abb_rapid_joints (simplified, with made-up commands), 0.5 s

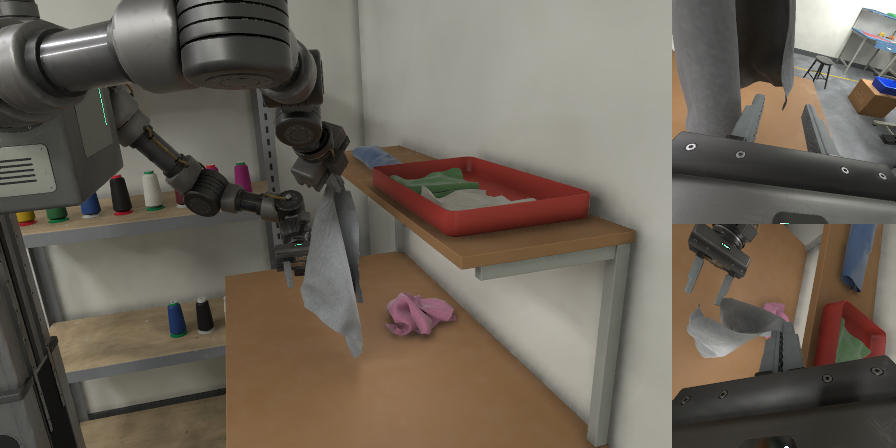R joints 97 40 -105 118 -33 -14 34, 552 -81 392, 39 62 -68, 64 36 68, 2. L joints 33 16 -40 64 -67 20 7, 481 -6 173, -9 -97 -21, -100 9 1, 46. Torso joints 944. Base. Camera 358 -959 592, 20 93 -30, 97 -23 -7
T_ROB_R: MoveAbsJ [96.8,39.6,-105.1,117.6,-32.8,-14.2,33.8], v10, fine, tool0;
T_ROB_R: g_MoveTo 1.8;
T_ROB_L: MoveAbsJ [32.9,16.2,-40.3,64.0,-66.7,20.2,6.7], v10, fine, tool0;
T_ROB_L: g_MoveTo 46.1;
Set_torso [943.7];
Set_base [0.0,0.0,0.0];

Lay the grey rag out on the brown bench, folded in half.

T_ROB_R: g_MoveTo 0.4;
T_ROB_L: MoveAbsJ [33.4,12.3,-42.2,61.4,-64.5,18.7,6.0], v80, fine, tool0;
T_ROB_L: g_MoveTo 43.2;
